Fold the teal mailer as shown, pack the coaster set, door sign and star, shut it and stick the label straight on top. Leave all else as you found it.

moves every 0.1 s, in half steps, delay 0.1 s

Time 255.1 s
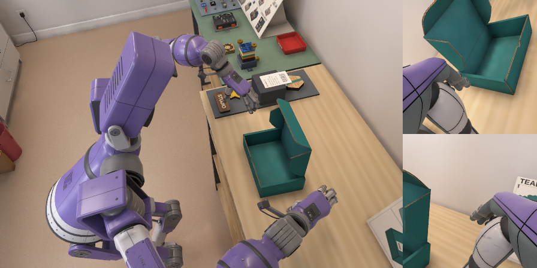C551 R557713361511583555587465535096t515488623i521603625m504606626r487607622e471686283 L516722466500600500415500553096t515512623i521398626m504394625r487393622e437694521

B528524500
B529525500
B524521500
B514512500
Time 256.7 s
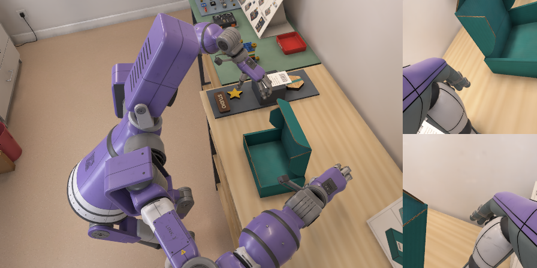C551 R571713379511583555587465535096t515488623i521603625m504606626r487607622e485687300 L530722483500600500415500553096t515512623i521398626m504394625r487393622e452694538

B507507500
B508507500
B508506500
B508506500
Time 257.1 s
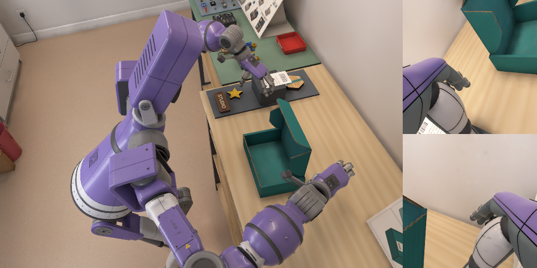C551 R574713382511583555587465535096t515488623i521603625m504606626r487607622e488687303 L533722487500600500415500553096t515512623i521398626m504394625r487393622e454694541

B508507500
B508508500
B508508500
B508507500
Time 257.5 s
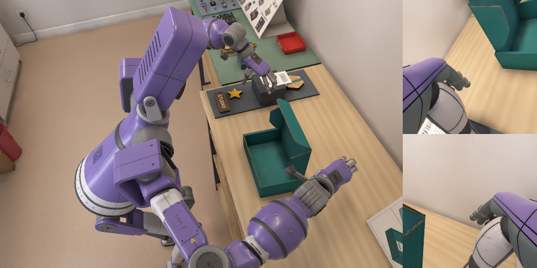C551 R577713386511583555587465535096t515488623i521603625m504606626r487607622e491687307 L536722490500600500415500553096t515512623i521398626m504394625r487393622e457694545

B508507499
B508507499
B508507500
B508506501
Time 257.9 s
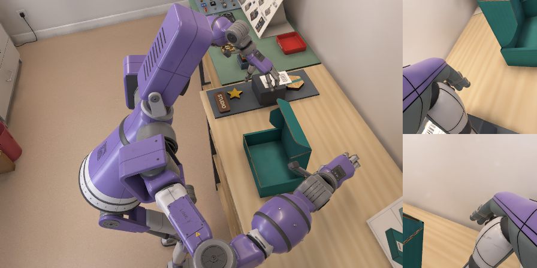C551 R580713389511583555587465535096t515488623i521603625m504606626r487607622e493687310 L539722494500600500415500553096t515512623i521398626m504394625r487393622e460694548

B508506500
B507506500
B506506500
B506505500
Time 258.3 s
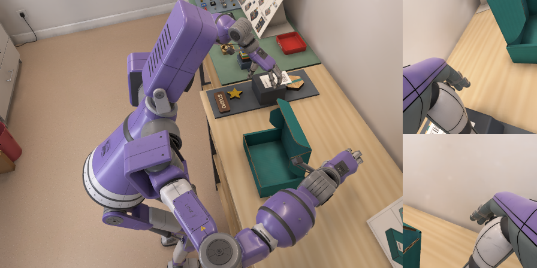C551 R583714392511583555587465535096t515488623i521603625m504606626r487607622e496687313 L542722497500600500415500553096t515512623i521398626m504394625r487393622e463694552

B505504500
B505504500
B504504500
B503503500
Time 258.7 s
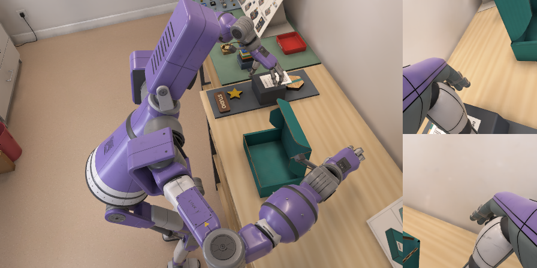C551 R585714395511583555587465535096t515488623i521603625m504606626r487607622e498687316 L543722499500600500415500553096t515512623i521398626m504394625r487393622e465694554

B502502500
B502501500
hold
B501501500
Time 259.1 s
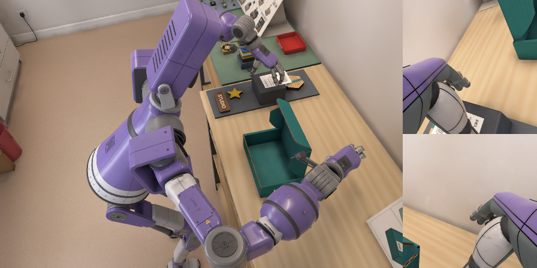C551 R585713396511583555587465535096t515488623i521603625m504606626r487607622e499687317 L544722501500600500415500553096t515512623i521398626m504394625r487393622e466694555

hold
hold
hold
hold
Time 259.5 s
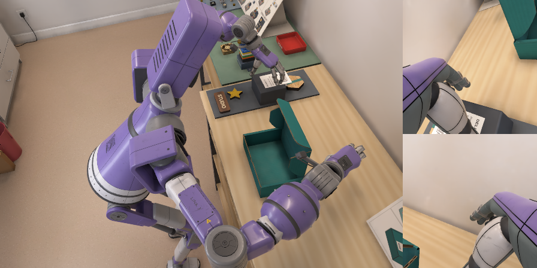C551 R586713396511583555587465535096t515488623i521603625m504606626r487607622e499687317 L545722501500600500415500553096t515512623i521398626m504394625r487393622e466694555

hold
hold
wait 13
R484502461496490497500 L517500511503474501500t500494502i500501500m500505500r500505500
R466506423494478494500t500502501i500498501m500497500r500497500 L535502522504448503500
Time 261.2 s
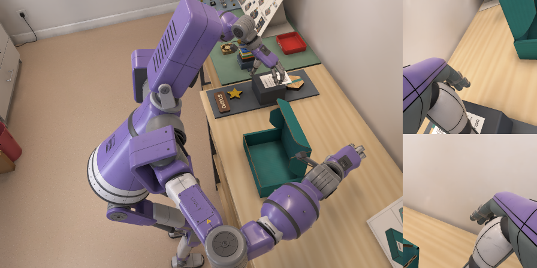C551 R586713396511583555587465535096t515488623i521603625m504606626r487607622e499687317 L545722501500600500415500553096t515512623i521398626m504394625r487393622e466694555

R450510411494472492500t500507502i500492501m500492500r500492500 L542502523504436503500m500504500
R442516420494470492500t500511501i500489500m500489500r500489500 L543502525504434500500t500495501i500498499m500501500r500502500
R430524440494470492500t500513501i500490500m500489500r500489500 L544502527504434500500t499500500i500495499m500501500
R418534457494472492500i500491499m500488500r500489500 L545502528505436502500t500499500
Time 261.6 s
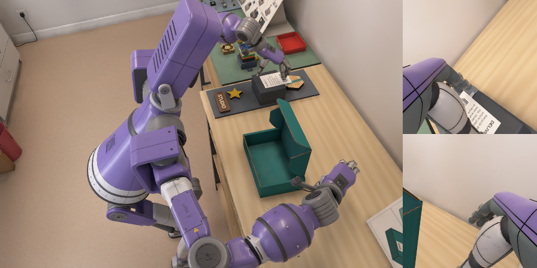C551 R578715382507585553579463549092t515492624i521597626m504601626r487601622e488690312 L551722505498600502402498520090t515506625i521404627m504399625r487398622e472694553

R413540472492472493500i500489500m500488500r500489500 L544502527505436502500t500493501i500498499m500503500e555492475
R411542477492472493500m500489500r500489500 L544500527505436502500t500501500i500498499m501500500
R412542479492474493500t500502498m500495500r500495500 L541500526505436502500t500498500m500501500
R415540482494474494500t500507499m500497500r500497500 L544502527505434502500t500505499i501494498m500499500
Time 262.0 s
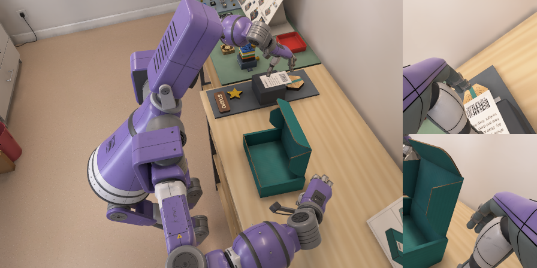C551 R558723373501588548563462568064t515504625i521582626m504584626r487584622e475692308 L561723512495600504406497467085t515502626i520404627m504401625r487399622e483693548

R444526489496482497500t500509500 L544504527507434501500
R482510496t500505500i500495499m500496499 L544504527505436502500
Rt500501500i500499500m500499500 L544504527505436502500
Rt500503500i500499500m500499500 L544504527506436503500e558482442
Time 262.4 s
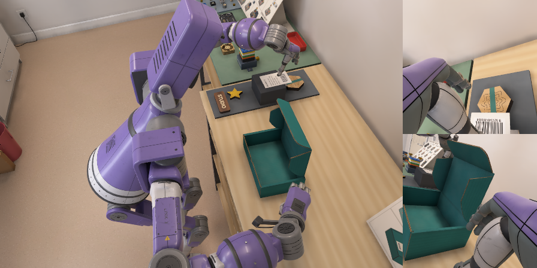C551 R546729370498589546553462576054t515512625i521580625m504580625r488582622e467691307 L570723518492600504431497427090t515506625i521402627m504400625r487399622e496693539

R500500500t500502500i500502500m500501500 L537508523506436503500e554468440
L531514520505442502500e546468442
Re499504498 L522530516504464500500e529490462
L515544510e512512484
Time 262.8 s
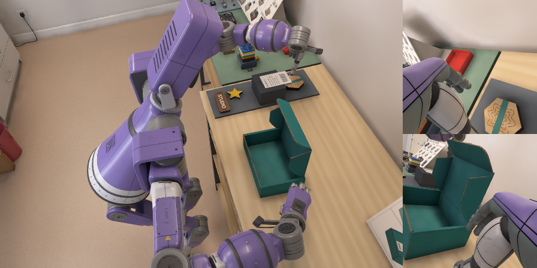C551 R546729370498589545553462576052t515513625i521579625m504580625r488582622e467691307 L577725522488599503466499406091t515507625i521402627m504400625r487399622e508688526

L506556503e502524499
L502554499
L500538500
L500514500
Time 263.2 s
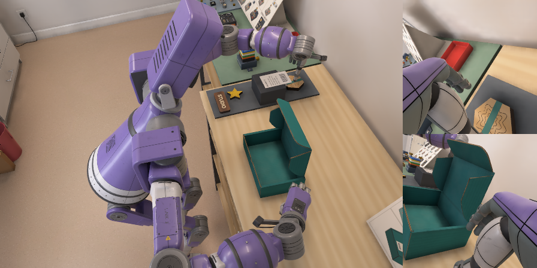C551 R546729370498589545553463576052t515513625i521580625m504580625r488582622e467692307 L580734524488599503477500403091t515507625i521402627m504400625r487399622e509691525

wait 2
L500500500
hold
L497498499
R501500497
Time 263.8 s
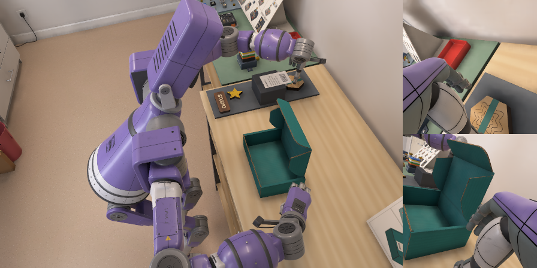C551 R546729370498589545553462576052t515513625i521580625m504580625r488582622e467692307 L580737524488599503476500403091t515507625i521402627m504400625r487399622e509692525

hold
hold
hold
L504530498500494500500t500497501i500496499r500499500
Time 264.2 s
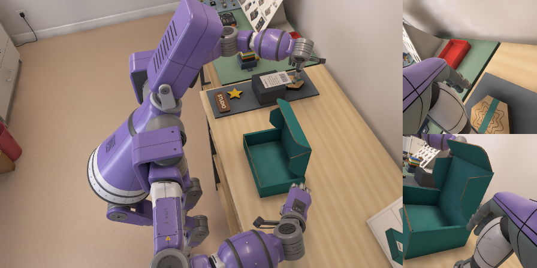C551 R546729370498589545553462576052t515513625i521580625m504580625r488582622e467692307 L580737524488599503476500403091t515507625i521402627m504400625r487399622e509692525

L506556494500488500500t500501500m500499500
L506562494500490500500t500499500m500501500
L504544498t500495501i500501500m500502500
R498500501 L498530501t500491502i500503501m500503500
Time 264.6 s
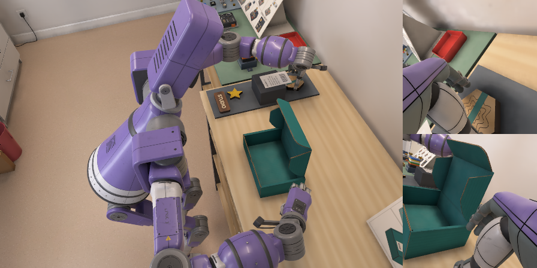C551 R547729370498589545553463576052t515513625i521580625m504580625r488582622e467692307 L581747523488599502482500402091t515506625i521398626m504400625r487398622e510697522

L498518501t500503499i500500499m500498500
hold
Li500498499
Lt500500499m500503500r500502500
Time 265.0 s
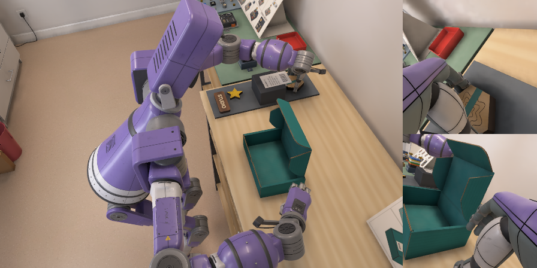C551 R546729370498589545553462576052t515513625i521580625m504580625r488582622e467692307 L581750523488599502482500402089t515505625i521402627m504400625r487398622e510699522

Lt500495500i500498499m500505500r500504500
Lt500494500i500498499
Lt500494500m500505500r500504500
Lt500495500i500492498m500505500r500504500
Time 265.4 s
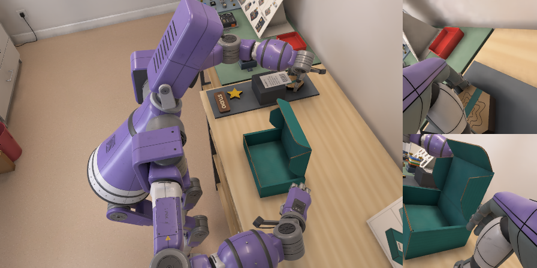C551 R546729370498589545553462576052t515513625i521580625m504580625r488582622e467692307 L581750523488599502482500402082t515501624i521404627m504404625r487402622e510699522

Lt500495500m500505500r500504500
Lt500495500m500505500r500504500
Lt500499500m499500500r500502500
Lt500493501i500503501m500502500
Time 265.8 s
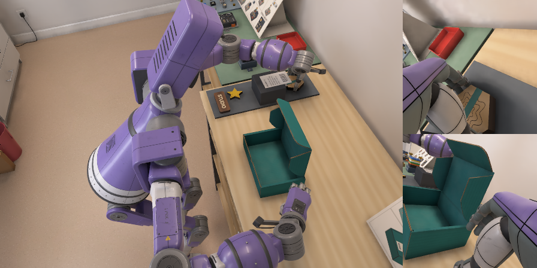C551 R546729370498589545553462576052t515513625i521580625m504580625r488582622e467692307 L581750523488599502482500402079t516497624i521397625m504408625r487407622e510699522

Lt500486500i500507502m500504500
Lt500482500i500509503m501506500
Lr500503500
Lt499485499i500505501m501510499
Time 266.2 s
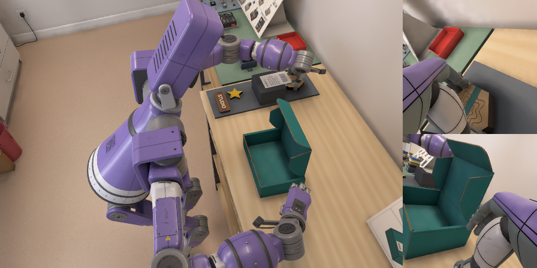C551 R546729370498589545553462576052t515513625i521580625m504580625r488582622e467692307 L581750523488599502482500402073t516493625i521403627m504407626r487406622e510699522

L503490501i500504501
L507474501m500509499r500504500
L515452503i500502500
L521438505
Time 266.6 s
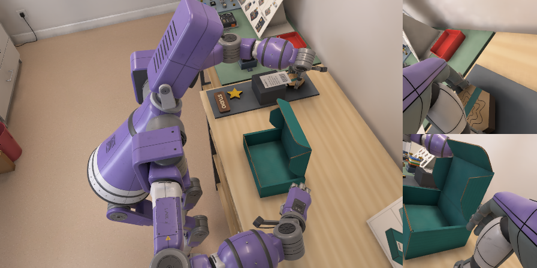C551 R546729370498589545553463576052t515513625i521580625m504580625r488582622e467692307 L581748523488599502482500402073t516494625i521405627m504408625r487407622e511698522

L514454504
hold
hold
L500500500
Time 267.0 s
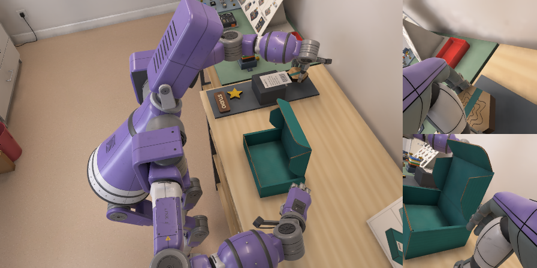C551 R546729370498589545553462576052t515513625i521580625m504580625r488582622e467692307 L584739524488599502482500402073t516495625i521405627m504408625r487408622e512694519

L500492500
L502456499e501472497
L498420496500502500500e499456498
Re500506500 L484420483497516504500e488458516
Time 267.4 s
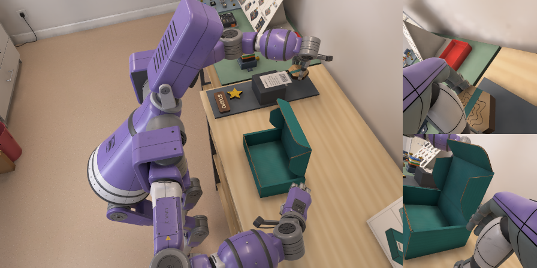C551 R546729370498589545553462576052t515513625i521580625m504580625r488582622e467692307 L584733524488599503482500402073t516495624i521405627m504408625r487408622e512692519

L468446469496532505500t498483499m501507500r501503500e477472537
L452472457495546507500e461472555
L444488446493554508500e457468555
L434502440492560511500e452478555
